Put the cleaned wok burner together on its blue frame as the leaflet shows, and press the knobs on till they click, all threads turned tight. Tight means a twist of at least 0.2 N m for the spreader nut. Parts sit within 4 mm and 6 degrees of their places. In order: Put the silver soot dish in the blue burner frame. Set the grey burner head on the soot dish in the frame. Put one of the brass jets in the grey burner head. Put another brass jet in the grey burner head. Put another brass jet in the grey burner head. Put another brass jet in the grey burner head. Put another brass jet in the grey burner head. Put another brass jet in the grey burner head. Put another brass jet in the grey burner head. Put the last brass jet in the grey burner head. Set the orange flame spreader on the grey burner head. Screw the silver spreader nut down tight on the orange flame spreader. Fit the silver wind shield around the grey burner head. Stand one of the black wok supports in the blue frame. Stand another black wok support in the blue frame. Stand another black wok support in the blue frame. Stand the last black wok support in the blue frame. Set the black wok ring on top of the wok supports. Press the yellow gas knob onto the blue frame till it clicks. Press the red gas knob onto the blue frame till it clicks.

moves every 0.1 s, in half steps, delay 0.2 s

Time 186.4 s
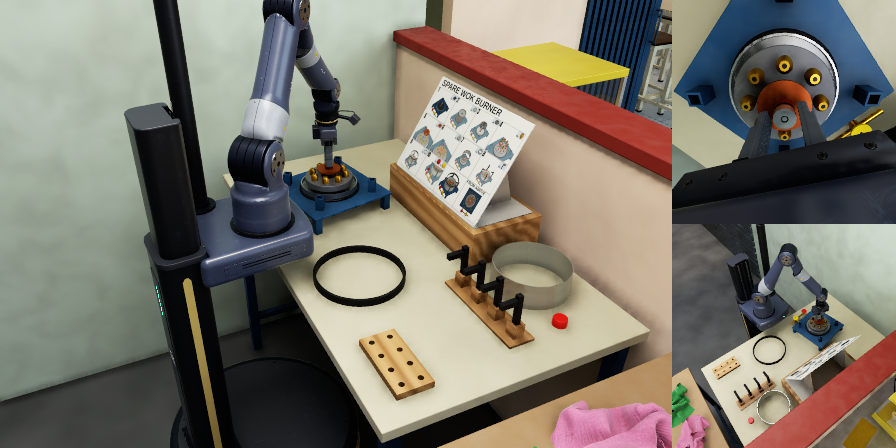C532 R487706668500600500536499407035e466581620

R502498498500468500500
R500498498
hold
R500500498502502500465
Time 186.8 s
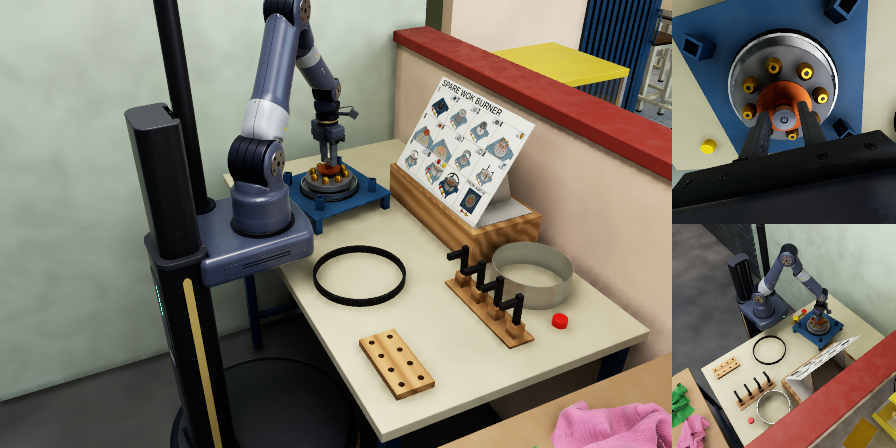C532 R487706668500600500561500421035e466581620

hold
R500498498500500500500
hold
R500498498500504500500
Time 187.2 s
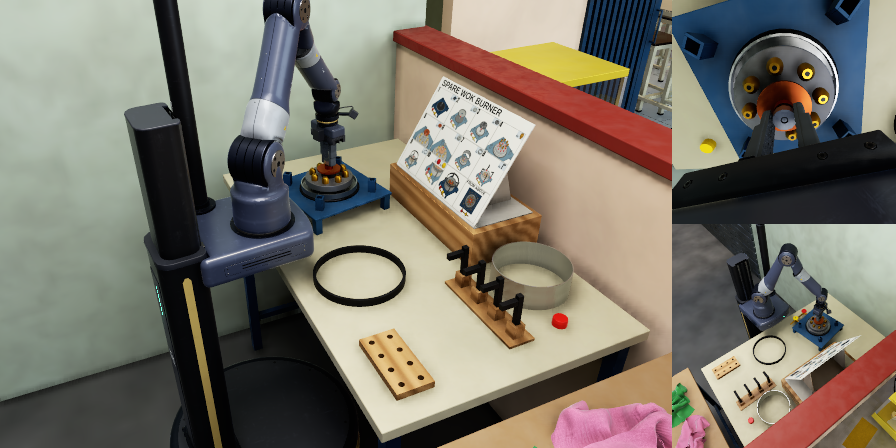C532 R487706668500600500561500421024e466581620

R500498498500522500500
R500498498500544500500
R500498498500572500500
R500498498500594500500
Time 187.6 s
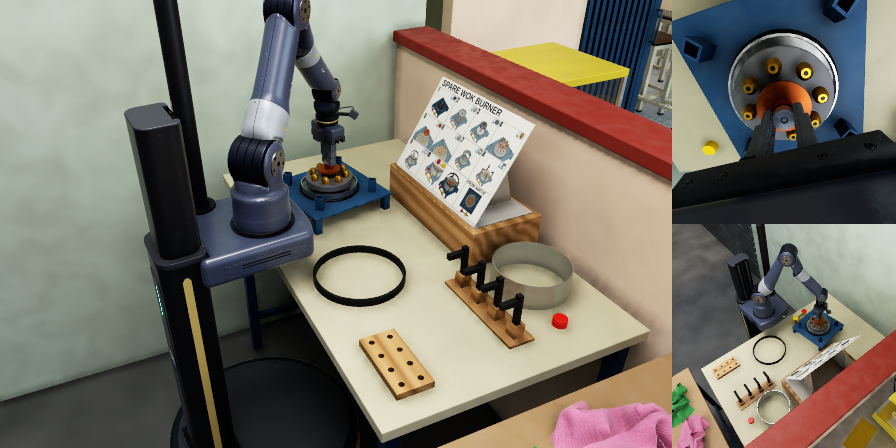C532 R487706668500600500547500412024e466581620

R500498498500602500500
R500498498500604498500
R500498498500604498500
R500498500500602498500
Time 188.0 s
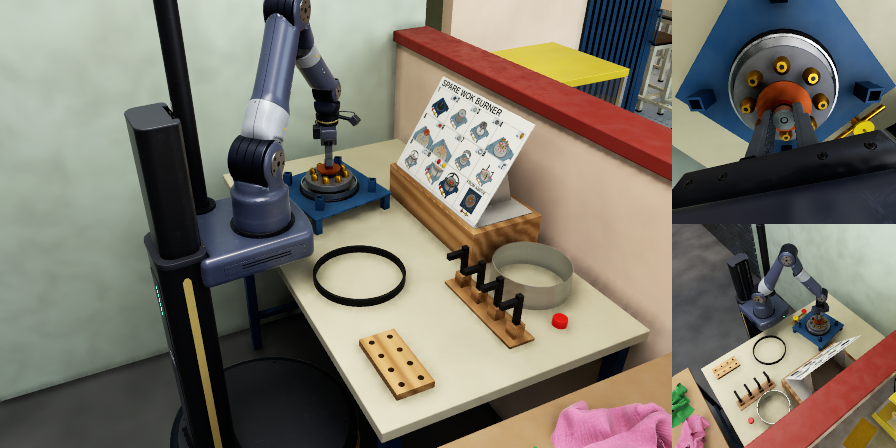C532 R487706668500600500484500401024e466581620

R500498500500604498500
R500498500500604498500
R500498500502606498500
R500498500502604498500
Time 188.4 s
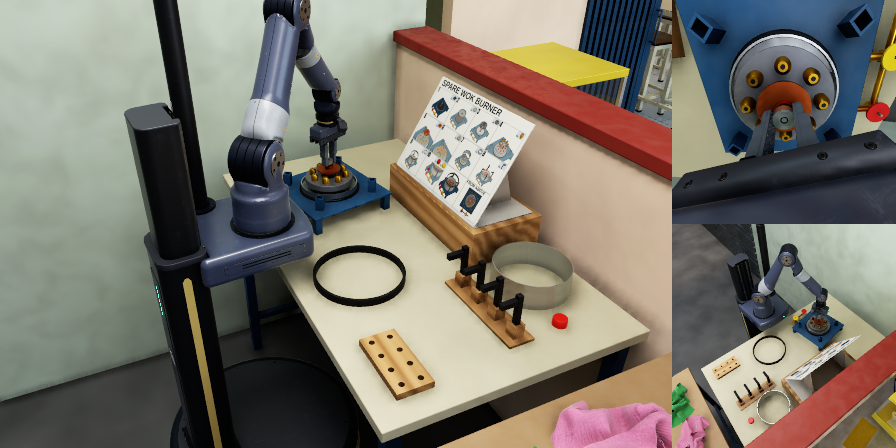C532 R487706668500600500419500441024e466581620

R500498500500604498500
R500498500500602498500
R500498500502604498500
R502498500502606498500
